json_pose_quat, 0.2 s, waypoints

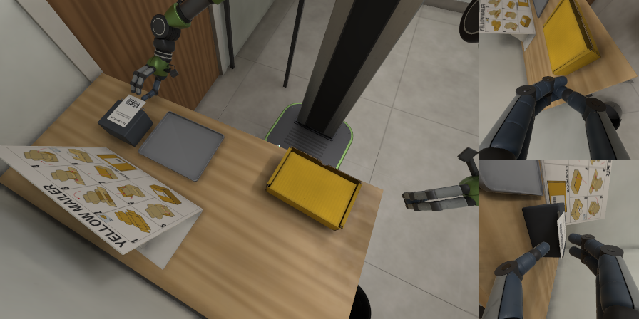R 548 -535 77, 99 8 -15, 15 1 99, 29, tips 0 -24 145, 12 23 147, -12 23 147. L 490 298 164, 45 -64 -62, -61 28 -74, 0, tips 0 -2 141, 12 3 143, -12 1 143. Base. Camera 785 61 670, -32 -26 -91, -54 84 -5
{"right": {"position": [0.548, -0.535, 0.077], "rotation": [0.441, 0.513, 0.557, 0.481], "gripper": 0.029, "thumb": [0.000, -0.024, 0.145], "index": [0.012, 0.023, 0.147], "middle": [-0.012, 0.023, 0.147]}, "left": {"position": [0.490, 0.298, 0.164], "rotation": [0.057, -0.416, 0.797, -0.434], "gripper": 0.000, "thumb": [0.000, -0.002, 0.141], "index": [0.012, 0.003, 0.143], "middle": [-0.012, 0.001, 0.143]}, "base": [0.000, 0.000, 0.000]}

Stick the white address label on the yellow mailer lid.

{"right": {"position": [0.571, -0.533, 0.076], "rotation": [0.443, 0.512, 0.555, 0.483]}, "left": {"thumb": [0.000, -0.023, 0.125], "index": [0.012, 0.021, 0.132], "middle": [-0.012, 0.018, 0.132]}}
